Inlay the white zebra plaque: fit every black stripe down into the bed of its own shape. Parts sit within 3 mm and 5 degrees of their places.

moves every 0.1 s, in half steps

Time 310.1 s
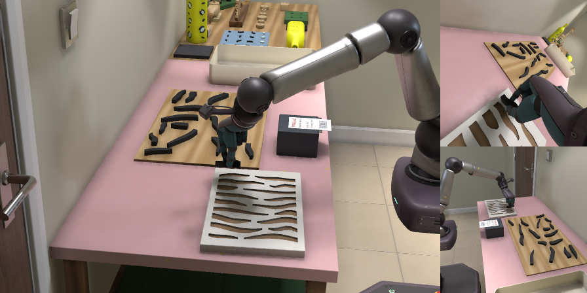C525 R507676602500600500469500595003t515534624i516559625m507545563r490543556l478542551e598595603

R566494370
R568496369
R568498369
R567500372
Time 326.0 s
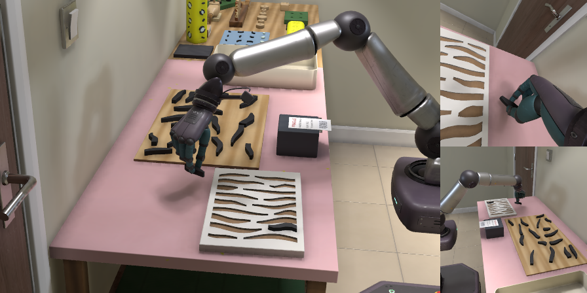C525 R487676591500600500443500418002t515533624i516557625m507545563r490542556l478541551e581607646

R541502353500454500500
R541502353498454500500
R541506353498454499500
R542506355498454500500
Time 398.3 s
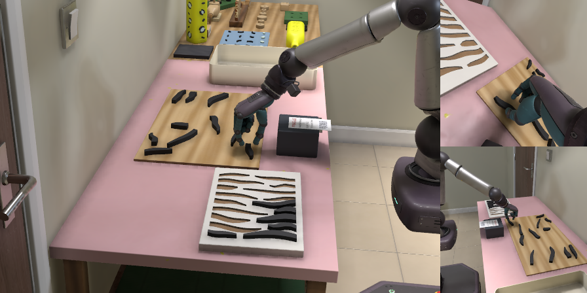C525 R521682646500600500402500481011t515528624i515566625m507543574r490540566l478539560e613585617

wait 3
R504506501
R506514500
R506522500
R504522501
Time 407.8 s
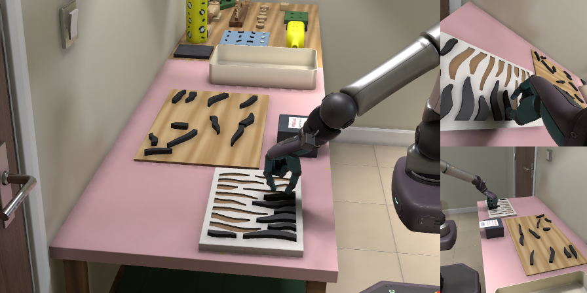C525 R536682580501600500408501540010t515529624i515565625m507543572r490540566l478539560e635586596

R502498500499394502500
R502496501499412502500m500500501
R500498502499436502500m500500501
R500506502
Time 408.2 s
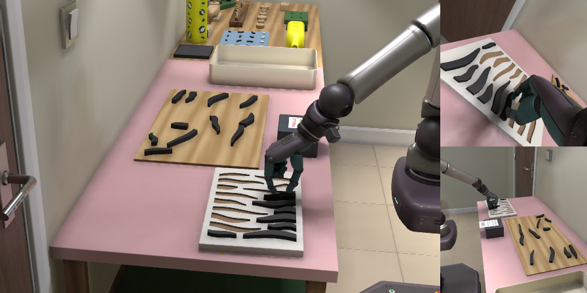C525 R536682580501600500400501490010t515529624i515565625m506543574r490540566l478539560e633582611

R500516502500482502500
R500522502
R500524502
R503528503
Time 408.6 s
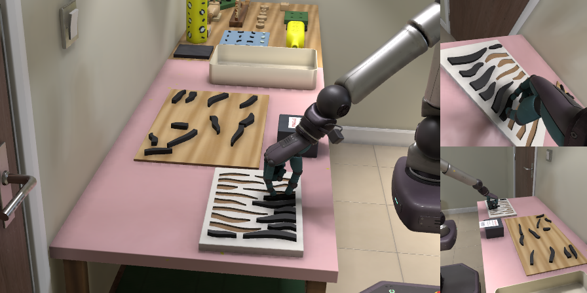C525 R536684580500600500402500482010t515529624i515564625m506543574r490540566l478539560e632582612

R503532503m500500499l501500499
Rr500500499
hold
Rm500500499l500500499
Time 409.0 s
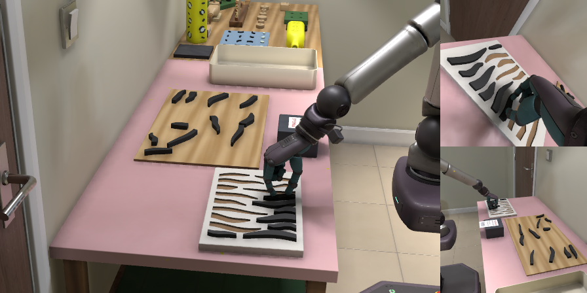C525 R536684580499600499402499482010t515528624i515564625m506543573r490540565l479539559e631582611

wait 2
R505514503
R505496503t501500501i500502501m500500501
R503466512t501498501i500503501r500500501l500500501
R501436529500502500500t500497500i499504500m500500502
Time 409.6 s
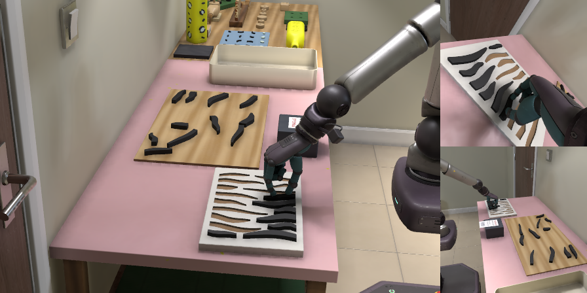C525 R536683580500600500402500482011t515528624i515565625m506543573r490540565l479539558e632582612

R497416561498506500500t500497500i500503500m500500501
R495420596496510499500i500502500
R494440623496512499500
R492458638494514500500
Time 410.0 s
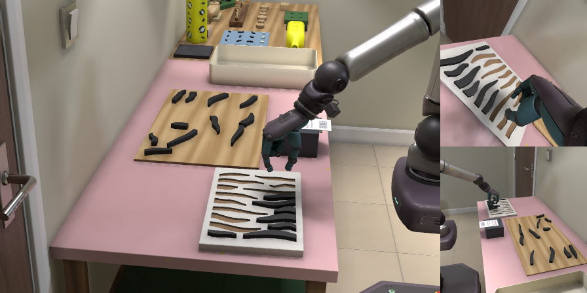C525 R535672592500600498401500486015t515525624i515568625m506543574r490540566l479539559e638581622

R492472647494514500500
R490480649494514500500
R491486651494514500500
R491490651494514500500
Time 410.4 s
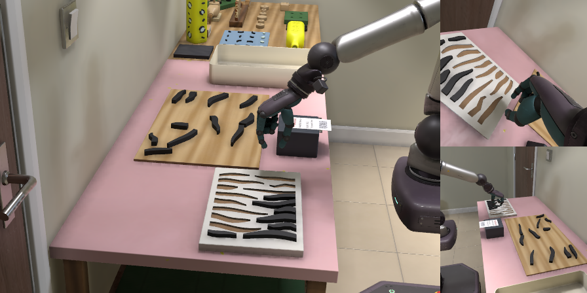C525 R533668614501600495400500494015t515525624i515568625m506543574r490540566l479539559e641581626

R491492651494514501500
R491494651494514501500
R491496651496514501500e447504460
R491498651496514501500e427508455
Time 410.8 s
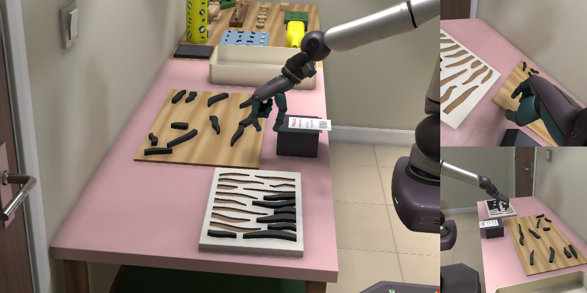C525 R531667637500600491400500501015t515525624i515568625m506543574r490540566l479539559e637581623

R490500649496514501500
R490500649494514501500
R491504651494514501500
R491508651494514501500
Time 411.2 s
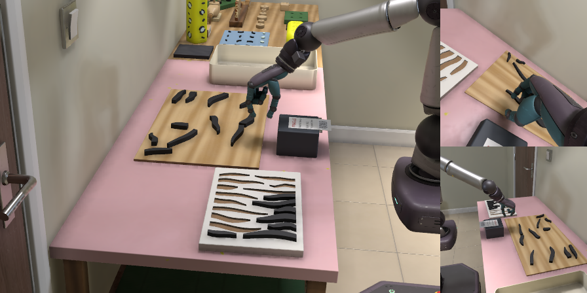C525 R529667660499599488400500509015t515525624i515568625m506543574r490540566l479539559e622583617

R491512651494514501500
R493516650494514501500e385538542
R492524648494514501500e388544555
R493534642495514503500e395548566
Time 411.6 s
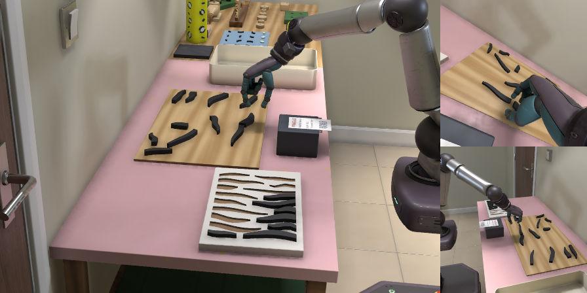C525 R527669683498599485401501516015t515525624i515568625m506543574r490540566l479539559e604589622

R494550623495512503500e410550570
R497560602497510503500
R499562568
R502554539
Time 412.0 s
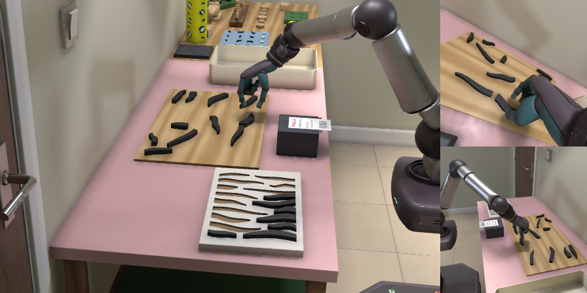C525 R526677700496598483402500522015t515525624i515568625m506543574r490540566l479539559e592596632

R502538516
R501520506500502500500
hold
hold
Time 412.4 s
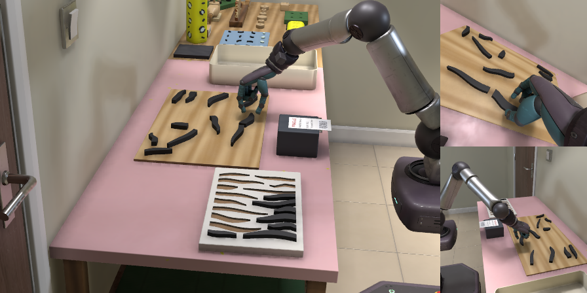C525 R526682702496598483403500523015t515525624i515568625m506543574r490540566l479539559e589598634

R502500500
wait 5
R504506499
R506516499
R506522499
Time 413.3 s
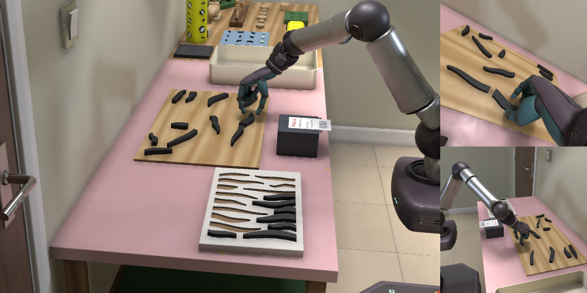C525 R526683702496598483403500523015t515525624i515568625m506543574r490540566l479539559e589598634

R504522499
R504518499
R502514500t500505500i500495500
hold
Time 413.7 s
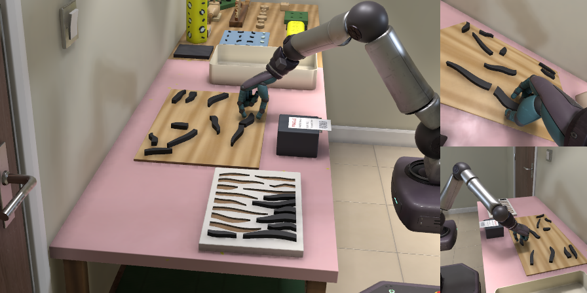C525 R526686701496598483403500523014t515526624i515567626m506543574r490540566l479539559e589598635

R502506500t500505500i500495500
Rt500504500i500495500
Rt500501500i500497500
Rt500503499i500496499m500500499
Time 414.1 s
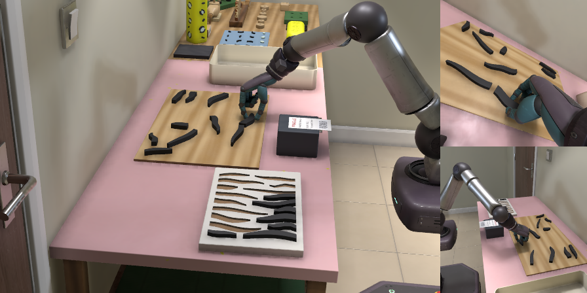C525 R526687701496598483403500523008t515530625i515563626m506543574r490540566l479539559e588598635

Rt500508497i501492497m500500497r500500497l500500498
Rl501500497
Rt501510498i502491498m500500497r500500497
R502496500t501509498i501492498m500500497r500500497l501501497
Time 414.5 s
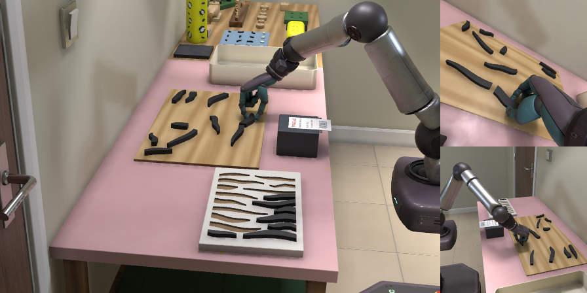C525 R526687701496598483403500523007t515531624i516562626m506544571r490540562l479539556e588598635

R502482500m500500497r500500497
R501466496i501491497m500500497r500500497l500500498
R499454471500508500500m500500497r500500497l500500498e521480462
R495452439500518500500
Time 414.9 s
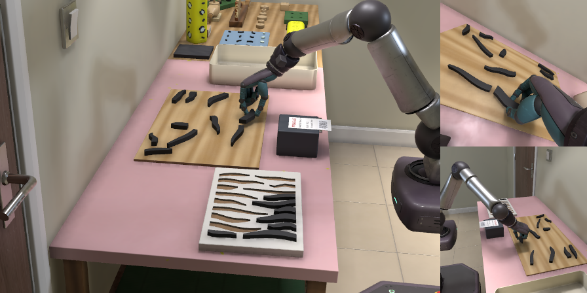C525 R526683700496598483403500525007t515531624i515562625m507544567r491540559l479540553e590597634

R490460402500528500500m500500497r499501498l500501498
R485468376500534500500
R484478362500538500500e580462391
R484482355500542500500m500501498r500501499l500501499e579472387
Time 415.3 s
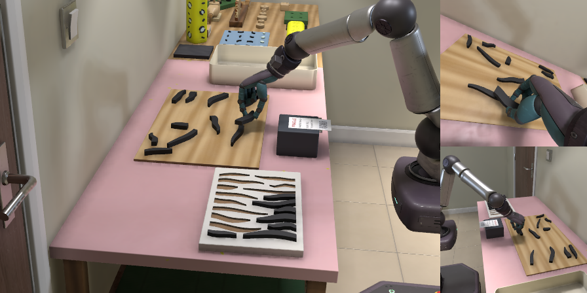C525 R524678681493598484409500542007t515531624i515562625m507544565r490541557l478541552e600591619

R485488351500542500500e569488381
R483490350500542500500e555506368
R483492350500542500500r500502499e540530350
R482492348500542500500e527556328
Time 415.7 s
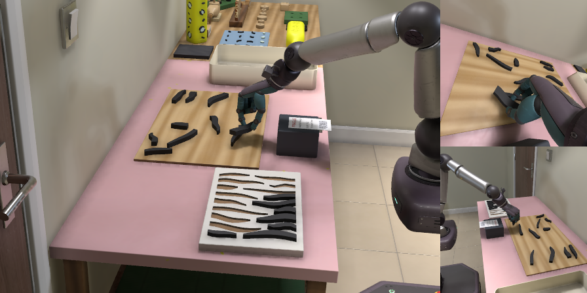C525 R521677659490599486421501561007t515531624i515562625m507545563r490542556l478541551e609590600

R482490348500542502500e523582315
R482490346500542502500
R482490348500542502500
R482494348499544502500
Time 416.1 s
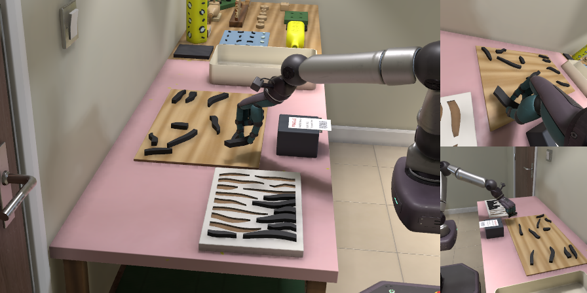C525 R518676635487599489437500577007t515531624i515562625m507545563r490543556l478541551e613604572

R483496350499544502500
R483498350498544500500e523632389
R485500349500544500500e516626409
R485502349500544500500e511614429
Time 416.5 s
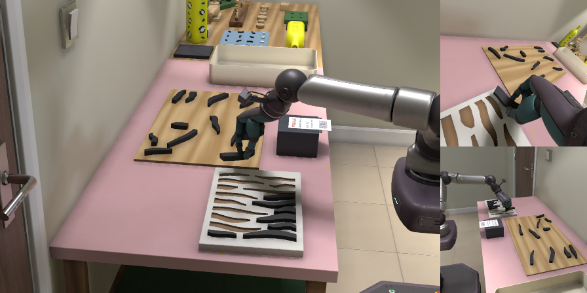C525 R516676612484598492456500590007t515531624i515562625m507545563r490543556l478541551e617624553

R485502351500542500500e503600448
R483504352500542500500
R483506352498542500500
R483506352498544500500
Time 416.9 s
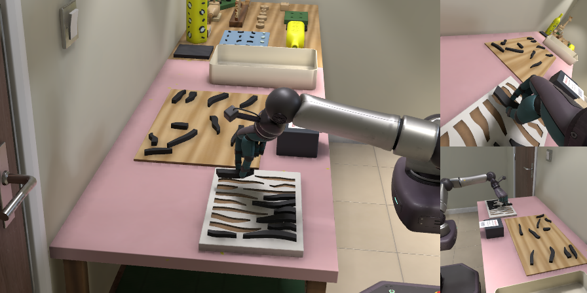C525 R513676589483598496477500597007t515531624i515562625m507545563r490543556l478541551e617639546

R484508354498544500500e458548498
R482510356498542500500e446544505
R485514366498538499500
R487516382498534499500
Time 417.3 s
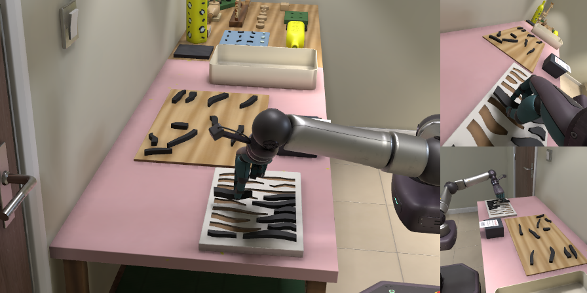C525 R511678567482598500500500600007t515531624i515562625m507545563r490543556l478541551e610646545

R490518410498526499500
R493518438498518500500
R495514464498512500500
hold
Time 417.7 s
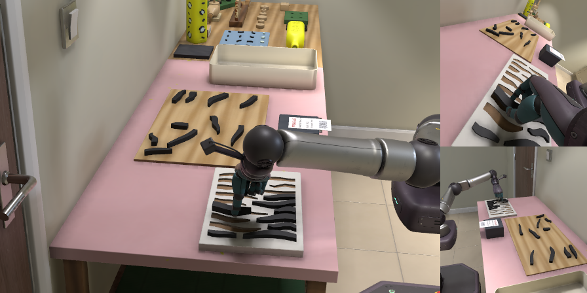C525 R509681556482598502510500599007t515531624i515562625m507545563r490543556l478541551e603649548

hold
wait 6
R502496501
hold
hold
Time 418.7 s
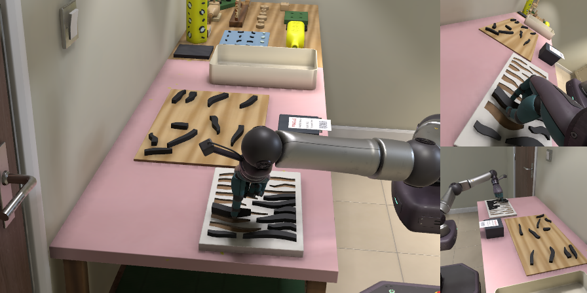C525 R509681556482598502511500599007t515531624i515562625m507545563r490543556l478541551e602649548

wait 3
R501504504500498502500
R501510504500496502500
R500514502
R502514501
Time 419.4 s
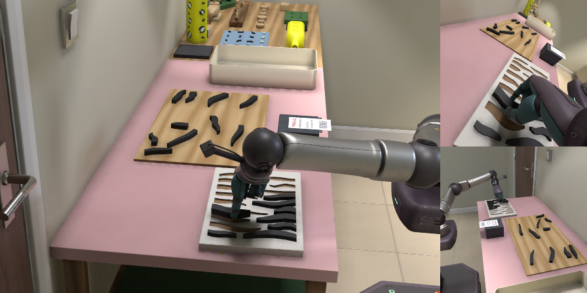C525 R509683556482598502509500600007t515531624i515562625m507545563r490543556l478541551e603649548

R502512501
R502512501
R500514502
R502516501
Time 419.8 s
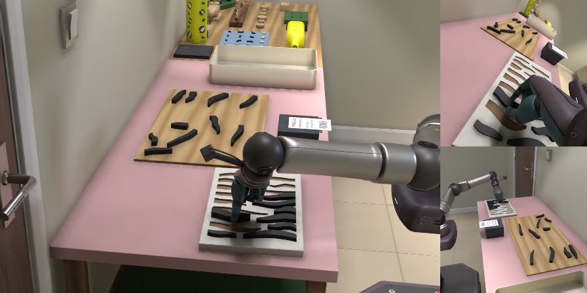C525 R509685556482598502509500600007t515531624i515562625m507545563r490543556l478541551e604650547

R502514501
hold
hold
R502506501500500500500
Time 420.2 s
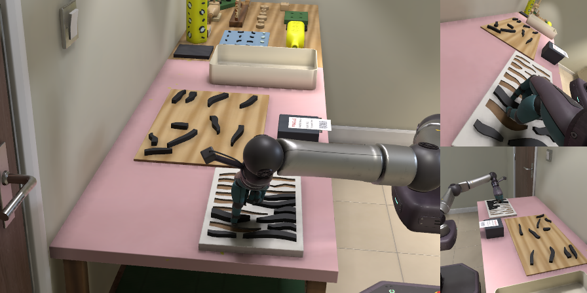C525 R509686556481598502509500600007t515531624i515561625m507545563r490543556l478541551e604651547

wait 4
R500502500t501508498i501493498
R500498500t500503499i500497499
Rt500499500i500501500
R502496501t500497500i500502500
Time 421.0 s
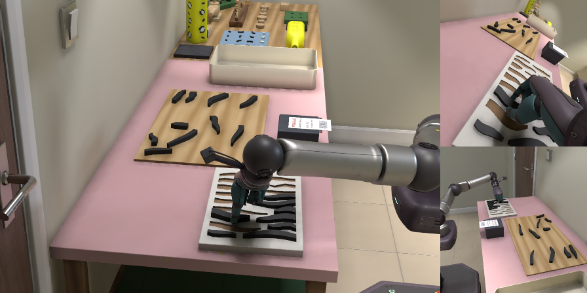C525 R509686556481598502509500600008t515530624i515563625m507545563r490543556l478541551e604651547

R502490501t500496500i500503500
R502482501
R502474501t500499500i500502500m500500502r500499501l500499501
R500470502500498498500t500499500i500503500m500499505r500499502l500499504e491494506
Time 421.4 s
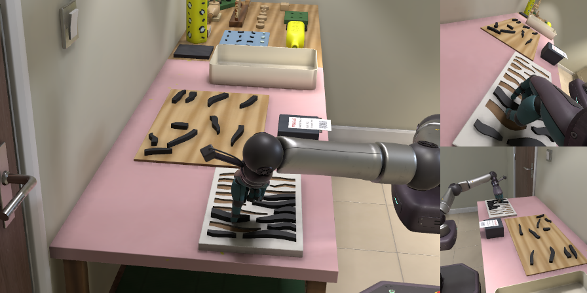C525 R509684556481598502509500600013t515527624i515566625m507545563r490543556l478541551e604650547

R494476508499494490500m500499504r500498506l500499503
R486484512499486480500m500497505r500499504l501499506
R480492518497482472500t500499500m500498504r500497504
R479496516498474469500m500499504r500498503l501499504
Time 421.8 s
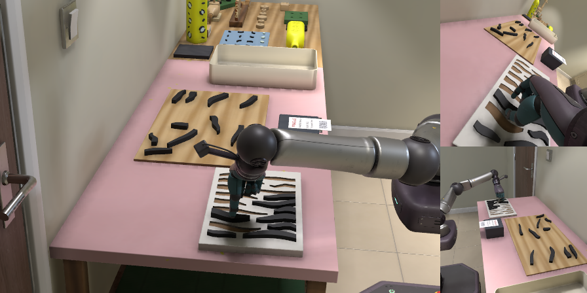C525 R507681557489599501504500600014t515526624i515568625m507542570r490540562l479540557e599648550

R485496512500446477500r500499503
R491498506500416485500m500501502
R499496502500392494500e603472458
R502498501502380500500r500501501
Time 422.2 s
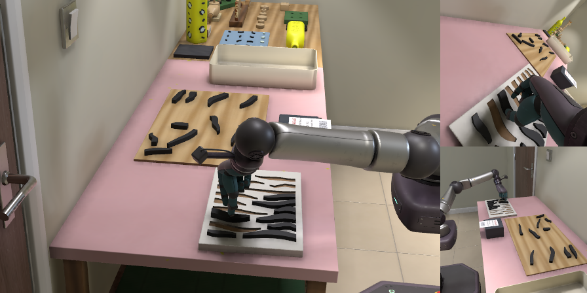C525 R505681558501600499468501595014t515526624i515568625m507542572r490539564l479539559e603644549

R503498503502374501500m499501502r500501501e613446473
R503498505501376504500r500501501
R505498505501392504500r500500501
R505500505501416504500
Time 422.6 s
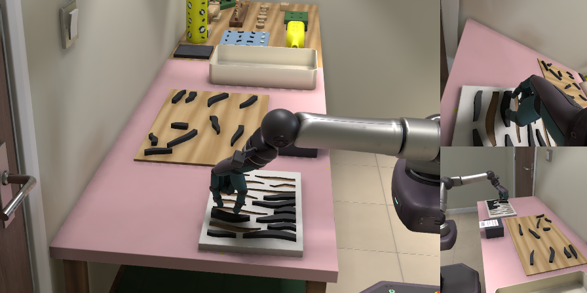C525 R505681558501600499418502557015t515526624i515569625m506543574r490540566l479539559e618634547

R504506501501446504500e526456514
R502514501
R502522501500488502500
R502524501
